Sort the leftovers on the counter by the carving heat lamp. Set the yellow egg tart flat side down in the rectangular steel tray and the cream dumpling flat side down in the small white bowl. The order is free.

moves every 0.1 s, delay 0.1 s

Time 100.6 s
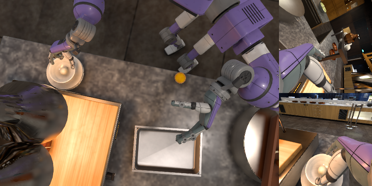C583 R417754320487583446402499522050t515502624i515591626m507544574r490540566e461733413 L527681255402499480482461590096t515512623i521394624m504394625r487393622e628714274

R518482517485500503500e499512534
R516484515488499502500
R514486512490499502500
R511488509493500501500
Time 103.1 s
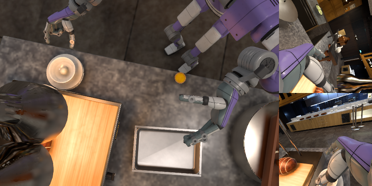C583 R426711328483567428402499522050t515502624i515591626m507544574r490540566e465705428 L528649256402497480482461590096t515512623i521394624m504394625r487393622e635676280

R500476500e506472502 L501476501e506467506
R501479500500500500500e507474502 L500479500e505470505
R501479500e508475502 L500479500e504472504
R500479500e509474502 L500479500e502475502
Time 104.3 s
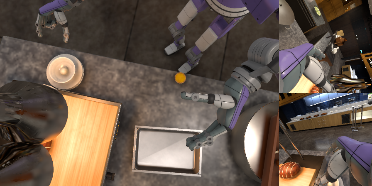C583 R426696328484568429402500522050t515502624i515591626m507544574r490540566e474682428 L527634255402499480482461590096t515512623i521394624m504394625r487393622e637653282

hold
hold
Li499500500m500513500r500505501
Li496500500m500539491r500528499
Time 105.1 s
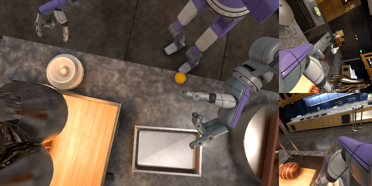C583 R426696328484568428402500522050t515502624i515591626m507544574r490540566e474682428 L527634255402499480482461590072t515512623i515395624m506456582r490460579e637653282

Lm501501492r500501491
Lr500500496
Lm500500499
hold
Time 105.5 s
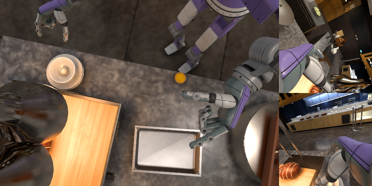C583 R426696328484568428402499522050t515502624i515591626m507544574r490540566e474682428 L527634255402499480482461590072t515512623i515395624m507457574r490460567e637653282

L501503500t500497501i500509502
L503515501500501498500t500491502i500510502
L505529501499501497500t500498501i500506502
L507541501498502496500t500495501i500506501m500500498r500499498
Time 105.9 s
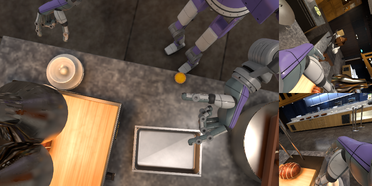C583 R426696328484568428402500522050t515502624i515591626m507544574r490540566e474682428 L528642255402502481482462591063t515507624i515403626m506456574r490460566e638658282

L508548501498503496500t500496500i500502500m499500500r500499500
L508551502499503495500i500501499m500500501r500500501
L508551503499503495500t500499500i500496499m500500501r500501501
L508551505498503495500t500497500i500503500m500500499r500500499e510548513
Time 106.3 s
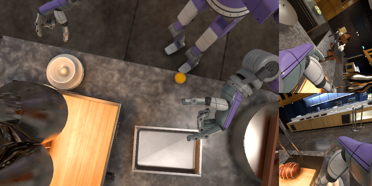C583 R426696328484568428402499522050t515502624i515591626m507544574r490540566e474682428 L531662256401507485483465592057t515503625i515405626m506456574r490460566e642679283

L509552506498503495500t500499500i500500499m500501500r500500499e512546518
L509550507498503494500t500497500i500504500m500500499e513539520
L509551509498504494500t500501500i500498500m500500501r500500501e514537524
L509550512497504494500e515531526
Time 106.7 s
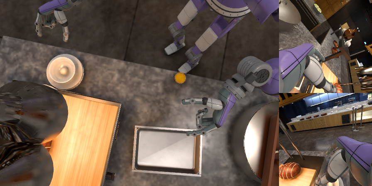C583 R426696328484568429402500522050t515502624i515591626m507544574r490540566e474682428 L535684259402515489485470594054t515501625i515407625m506457574r490460565e647697292

L509549514497504493500e515525526
L509549516497505493500e516520527
L509548517497505493500e516516527
L509547519497505493500e515514527
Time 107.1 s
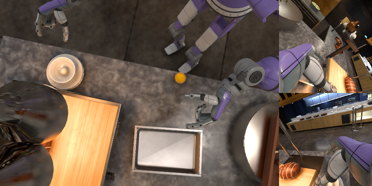C583 R426696328484568428402499522050t515502624i515591626m507544574r490540566e474682428 L540708267403526495489477597057t515502625i515405626m506456575r490460566e654707303

L509546520497505492500e513511525
L509546522497506492500e512509525
L509544523496506492500e512507524
L509545524496506492500e510507524
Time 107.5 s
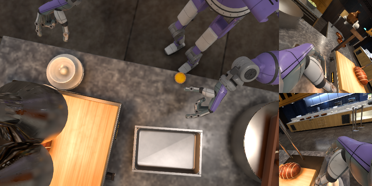C583 R426696328484568428402499522050t515502624i515591626m507544574r490540566e474682428 L543725276406535501494482598057t515502625i515405626m506456575r490460566e660711314

L508545525496507492500e508507523
L508544525496507492500e508506522
L508543526496507492500e506506521
L508544528496507492500e505507522
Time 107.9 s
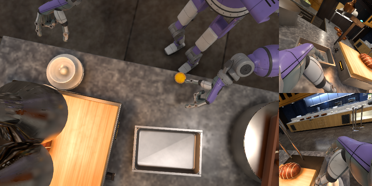C583 R426696328484568428402499522050t515502624i515591626m507544574r490540566e474682428 L547745287412546507502489599057t515502625i515405626m506456575r490460566e663714324

L507542528495507492500e501509522
L506542528495507492500e501509521
L506541527495507492500
L506541526496507492500
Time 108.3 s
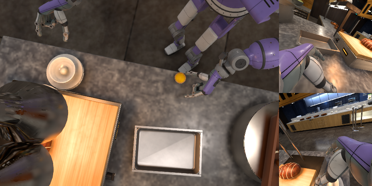C583 R426696328484568428402500522050t515502624i515591626m507544574r490540566e474682428 L550764299419557512511496599057t515502625i515405626m506456575r490460566e663719334

L504537524496507493500
L502529519496507494500
L501520513497505495500
L500510506
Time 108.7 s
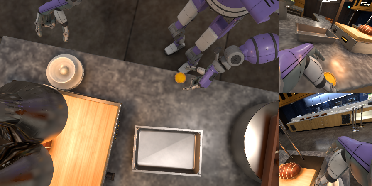C583 R426696328484568428402499522050t515502624i515591626m507544574r490540566e474682428 L551777308425565515520500598057t515502625i515405626m506456575r490460566e661722340

L500503502500501499500
L500500500
hold
L499502500t500498500i500502500
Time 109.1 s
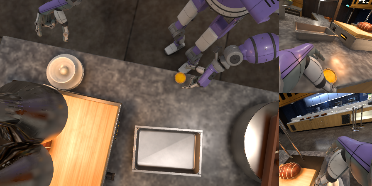C583 R426696328484568428402499522050t515502624i515591626m507544574r490540566e474682428 L552778308426565516521500598057t515502625i515405626m506456575r490460566e661722340

L494508501t500493500i500508500
L491515502t500492500i500506500
L491516502t499497500m500500498r500500499e490511502
L493512502t499501500m500500499r500501500
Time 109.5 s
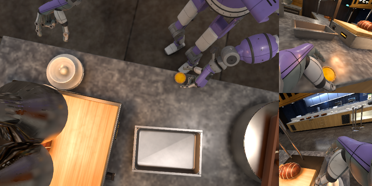C583 R426696328484568428402499522050t515502624i515591626m507544574r490540566e474682428 L548783309426565516521500598047t515495625i515411626m506456574r490460566e658726341

L495508501t500498500i500504500m501500500r500501500
L498506501t500498500m500500501r500500501
L499503501i500503500
Lt500498500r500499500
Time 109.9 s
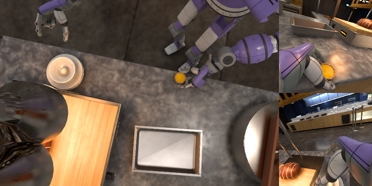C583 R426696328484568428402499522050t515502624i515591626m507544574r490540566e474682428 L547785309426565516521500598044t515494625i515415626m506456574r490460567e656728342

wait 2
Lt500498500i500503500
Li500504500
Lt500498500i500504500
Lt500498500i500505500
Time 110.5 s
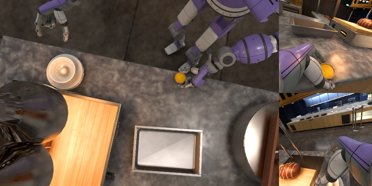C583 R426696328484568428402499522050t515502624i515591626m507544574r490540566e474682428 L547785309426565516521500598040t515492625i515418626m506456574r490459566e656728342

Lt500498500i500505500
Lt500498500i500505500
Lt500498500i500505500
Lt500497500i500506500
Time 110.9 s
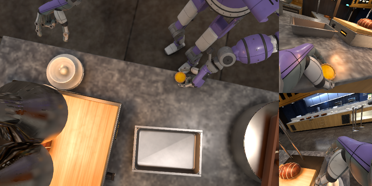C583 R426696328484568428402499522050t515502624i515591626m507544574r490540566e474682428 L547785309426565516521500598035t515490625i515424626m506456574r490459566e656728342

Li500503500
Li500504499r500500499
L500499500t500497499m500500497r500500497
L500495500t500495499i500506499
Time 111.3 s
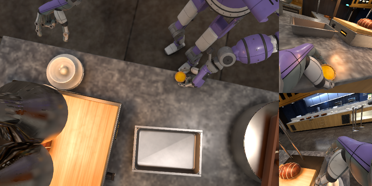C583 R426696328484568428402499522050t515502624i515591626m507544574r490540566e474682428 L547785309426565516521500598033t515489625i515426625m506456574r490459565e656728342

L500491499i500504500m500500497r500500497
L499485498i501505500m500500497r500500497
L498480494m500500497
L494476483t501494500i501506499
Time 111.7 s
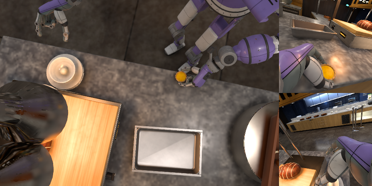C583 R426696328484568428402499522050t515502624i515591626m507544574r490540566e474682428 L547779308426565516521500598031t515488624i515428626m506456569r490459561e658726338

L490476471
L487479461e492488451
L486482455
L485485452
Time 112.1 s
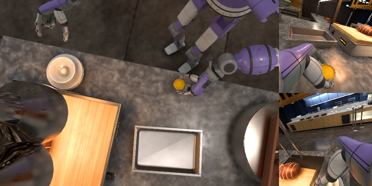C583 R426696328484568428402499522050t515502624i515591626m507544574r490540566e474682428 L541769290426565516521500598030t515487624i515428625m506456568r490459561e654721319

L484487451
L483489450
L484490451
L484491451
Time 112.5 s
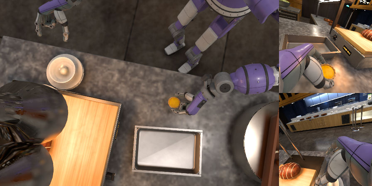C583 R426696328484568428402499522050t515502624i515591626m507544574r490540566e474682428 L534765272426565516521500598030t515487624i515428625m506456568r490459561e646715303

L484492450
L484493450e474483470
L484494451
L484496451
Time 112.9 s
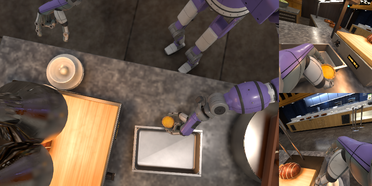C583 R426695328484568428402499522050t515502624i515591626m507544574r490540566e474682428 L527762251426565516521500598029t515487624i516429625m506456568r490459561e635709290

R500502500500500499500 L485500452500500499500
R500500500 L486502455
L488506460
L491512472
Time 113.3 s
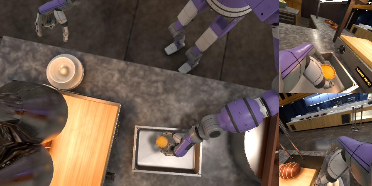C583 R426696328484568428402500522050t515502624i515591626m507544574r490540566e474682428 L521763231426565517522500598029t515487624i516429625m506456568r490459561e621704282

L494514483
L497510493
hold
L499501501
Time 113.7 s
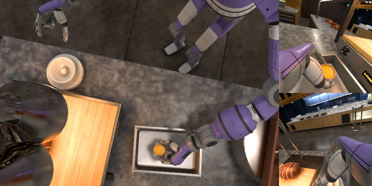C583 R426696328484568428402500522050t515502624i515591626m507544574r490540566e474682428 L520767227426565516522500598029t515486624i516429625m506456568r490459561e615703281

hold
L499504500
L500516500
L500528501
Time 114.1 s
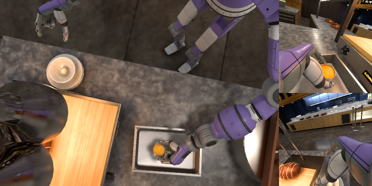C583 R426696328484568428402500522050t515502624i515591626m507544574r490540566e474682428 L519772227426566516522500598029t515486624i516429625m506456568r490459561e614705281

L500531501
L500525499
L500519499
L500515500
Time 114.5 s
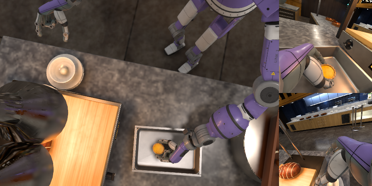C583 R426696328484568428402500522050t515502624i515591626m507544574r490540566e474682428 L519781227426566516522500598029t515486624i516429625m506456568r490459561e607710283

L500510500
L500507500
L500503500
hold
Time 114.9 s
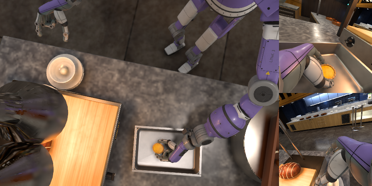C583 R426696328484568428402500522050t515502624i515591626m507544574r490540566e474682428 L519784227426565516522500598029t515486624i516429625m506456568r490459561e605711284

hold
Lr500499500
L500501500t500498500i500502500
L500502500t500501500i500499500r500501500
Lr500501500
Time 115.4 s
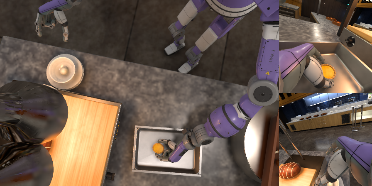C583 R426696328484568428402500522050t515502624i515591626m507544574r490540566e474682428 L519785227426566516521500598030t515487624i515428625m506456568r490459561e604711284

Lt500502500i500498500
L500499500t500503500i500498500
L500497500t500504500i500497500
L500490500t500508500i500488500m500500502r500500502
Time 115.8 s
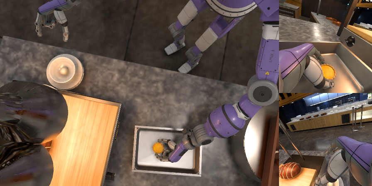C583 R426696328484568428402500522050t515502624i515591626m507544574r490540566e474682428 L519784227426566516521500598035t515490624i515425625m506456568r490460561e605711284

L500482500t500512500i500483500m500500504r500500504
L500472501t500516500i500480500m500500505r500500504
L500463502500501501500t500513500i500485500r500500503
L499456506500502503500t500507500i500491500m500500502
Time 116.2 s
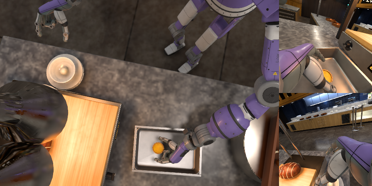C583 R426696328484568428402500522050t515502624i515591626m507544574r490540566e474682428 L519770227426565517522500598064t515508624i515402625m506457573r490460565e613707282

L498452510501504504500t500501500i500496500
L498453514501505504500t500498500
L498454514501505504500
L498463513501504503500
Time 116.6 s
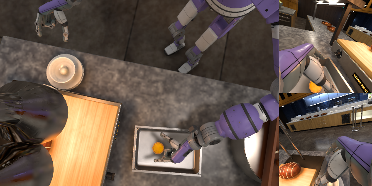C583 R426696328484568428402500522050t515502624i515591626m507544574r490540566e474682428 L518751233424561522528501596063t515506624i515400625m506457574r490460566e622697280

L498470510501502502500
L498478508501501502500
L499484505501501501500e504487497
L500491502
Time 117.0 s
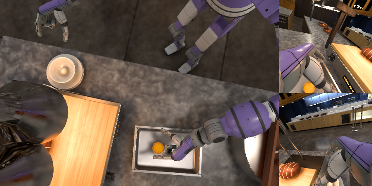C583 R426696328484568428402500522050t515502624i515591626m507544574r490540566e474682428 L518742236423559523529500596063t515506624i515400625m506457574r490460566e626692279

hold
hold
hold
hold
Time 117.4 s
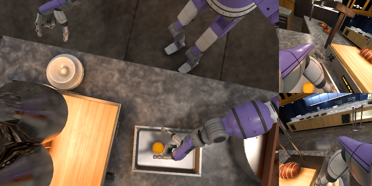C583 R426696328484568428402500522050t515502624i515591626m507544574r490540566e474682428 L518742236423559524529500596063t515506624i515400625m506457574r490460566e626690278

hold
hold
hold
hold
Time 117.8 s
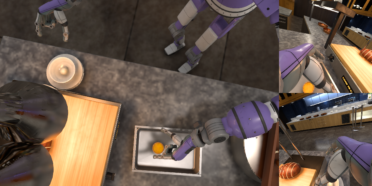C583 R426696328484568428402500522050t515502624i515591626m507544574r490540566e474682428 L518742236423559524529500596063t515506624i515400625m506457574r490460566e626690278

hold
hold
hold
hold
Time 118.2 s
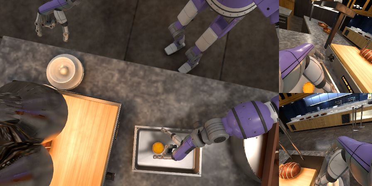C583 R426696328484568428402500522050t515502624i515591626m507544574r490540566e474682428 L518742236423559524529500596063t515506624i515400625m506457574r490460566e626690278

done
